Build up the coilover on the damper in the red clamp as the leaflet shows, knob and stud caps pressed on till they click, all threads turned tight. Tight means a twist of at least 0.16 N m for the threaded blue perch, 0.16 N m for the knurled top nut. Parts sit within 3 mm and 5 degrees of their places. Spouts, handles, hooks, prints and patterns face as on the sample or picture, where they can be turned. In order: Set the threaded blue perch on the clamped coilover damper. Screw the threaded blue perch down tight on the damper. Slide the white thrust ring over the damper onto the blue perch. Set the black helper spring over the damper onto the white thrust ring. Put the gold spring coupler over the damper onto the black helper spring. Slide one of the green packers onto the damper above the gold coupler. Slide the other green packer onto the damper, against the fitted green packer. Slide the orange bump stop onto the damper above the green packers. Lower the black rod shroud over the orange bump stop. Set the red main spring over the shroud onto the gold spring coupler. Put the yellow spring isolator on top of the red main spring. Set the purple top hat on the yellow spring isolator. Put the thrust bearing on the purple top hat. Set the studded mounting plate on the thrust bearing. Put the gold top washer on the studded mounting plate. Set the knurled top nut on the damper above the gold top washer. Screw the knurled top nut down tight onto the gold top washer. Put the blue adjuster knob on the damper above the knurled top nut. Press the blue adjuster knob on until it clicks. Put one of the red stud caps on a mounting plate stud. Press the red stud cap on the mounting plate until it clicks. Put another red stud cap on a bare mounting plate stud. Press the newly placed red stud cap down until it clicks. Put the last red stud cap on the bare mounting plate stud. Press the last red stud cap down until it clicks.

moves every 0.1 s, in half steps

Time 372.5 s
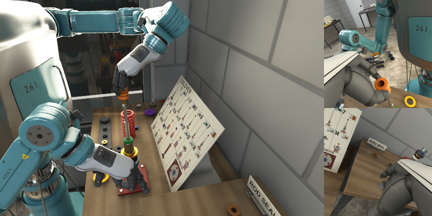C531 R476601332502599514599500484072t515488623i516605624m506544574e399601315 L472563383466592521553500585013t515473624i516435625m506455563e472529453

L500562500
L500572500e498534504
L500572500e498532504
L500560500e498528502
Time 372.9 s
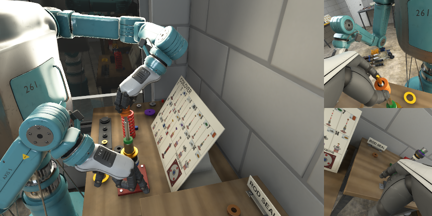C531 R476601332502599514599500484072t515488623i516605624m506544574e399601315 L472579383466591522553500585013t515473624i516435625m506455563e472537454

L502542500
L500522500
hold
hold
hold
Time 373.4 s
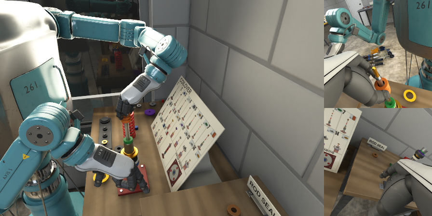C531 R476601332502599514599500484072t515488623i516605624m506544574e399602315 L472583383466592521553500585013t515473624i516435625m506455563e471540454

L500506500t504470489i505529488m500500501
L500514500t506459481i507539480
L500522500t505459480i508539479
L500532500i508539479m500499500
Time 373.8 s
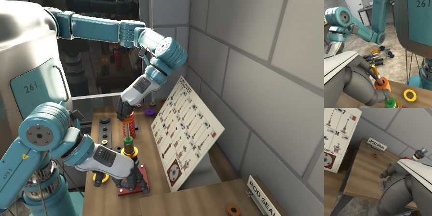C531 R476601332502599514599500484072t515488623i516605624m506544574e399602315 L472585383466592521553500585012t518472624i515435625m506456563e471541454

L500538502
L500540502t501460481i508540479
L500542502
L500542500
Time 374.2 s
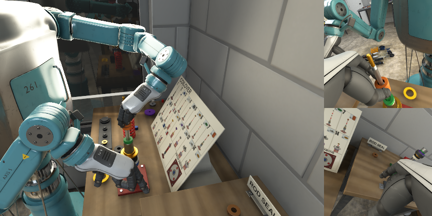C531 R476601332502599514599500484072t515488623i516605624m506544574e399602315 L472591383466592521553500585012t519472624i515435625m506455563e471544453

L498542500
L498544500
L498540500e496514496
L498538502t499460481e498510496
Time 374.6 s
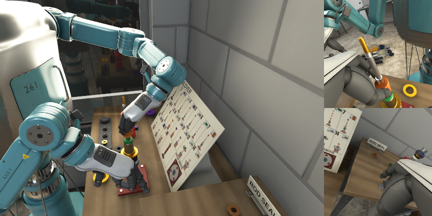C531 R476601333502599514599500484072t515488623i516605624m506544574e399602315 L472598383466591521553500585012t519472624i515435625m506455563e470548452

L498532500
L498528500
L498520500
hold
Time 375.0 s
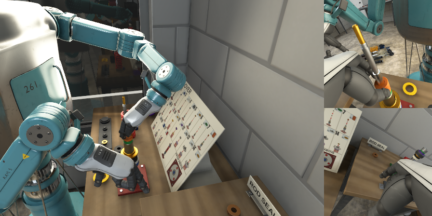C531 R476601333502599514599500484072t515488623i516605624m506544574e399601315 L472601383466592521553500585012t518472624i515435625m506455563e470549452

hold
L500506500
L498502500t499469488i506532486
L498502500t499489497i502512497
L500502500t501500500i500499500
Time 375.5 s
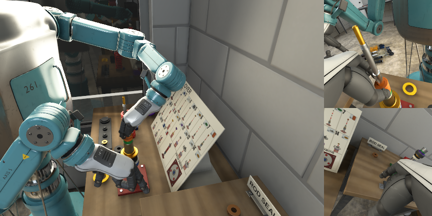C531 R476601332502599514599500484072t515488623i516605624m506544574e399602315 L472601383466591521553500585013t518472624i515435625m506455563e470549452

Lt500501500i500499500
Lt500501500i500498500
Lt500501500i500498500
Lt499506500i500495500m500501502
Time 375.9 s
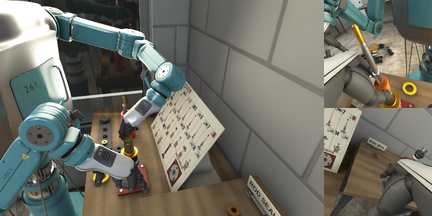C531 R476601332502599514599500484072t515488623i516605624m506544574e399601315 L472601383466591521553500585017t518475624i515432625m506455563e470549452

Lt498507500i500494500m500501505
Lt497505500i500496500m500502507
Lt498501500i500499500m500501507
Lm500500506
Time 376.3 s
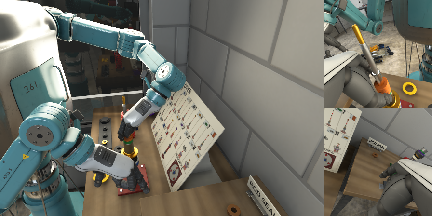C531 R476601332502599514599500484072t515488623i516605624m506544574e399601315 L472601383466592521553500585024t516481624i515427625m506457569e470549452

Lm500500502
Lm500500502
hold
hold
